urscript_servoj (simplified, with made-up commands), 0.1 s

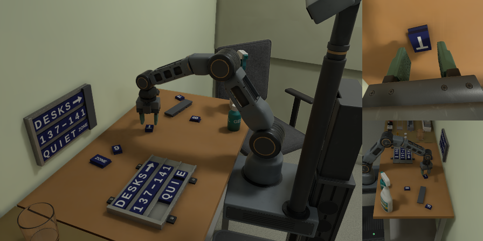R joints 10 29 86 1 65 -111, 558 -84 49, 0 1 -100, -98 -19 -1, 48. Torso joints 467. Base. Camera 111 970 690, 24 -84 -49, -96 -27 0
servoj([0.1705, 0.5116, 1.5020, 0.0129, 1.1261, -1.9410])
rq_move(125)
set_torso([0.467])
set_base([0.000, 0.000, 0.0000])

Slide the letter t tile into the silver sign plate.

servoj([0.1722, 0.5307, 1.4900, 0.0006, 1.1143, -1.9683])
set_base([0.000, 0.000, -0.0002])
